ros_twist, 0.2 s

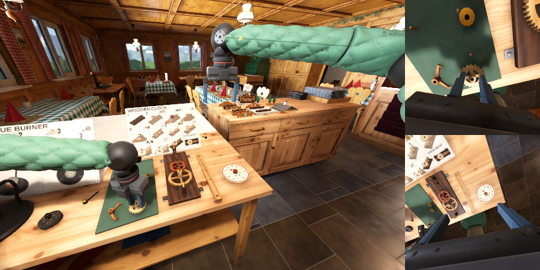R 726 -143 367, 0 0 -100, 0 -100 0, 110. L 519 194 44, 0 0 -100, -30 -95 0, 32. Base. Camera 153 -9 497, 89 -9 -45, -10 -99 0

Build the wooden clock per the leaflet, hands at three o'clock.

right_twist: {linear: {x: -0.002, y: -0.001, z: 0.001}, angular: {x: 0.00, y: 0.00, z: 0.00}}
right_gripper: {position: 0.110}
left_twist: {linear: {x: 0.001, y: 0.000, z: -0.005}, angular: {x: 0.02, y: 0.00, z: -0.02}}
left_gripper: {position: 0.032}
cmd_vel: {linear: {x: 0.000, y: 0.000}, angular: {z: 0.00}}
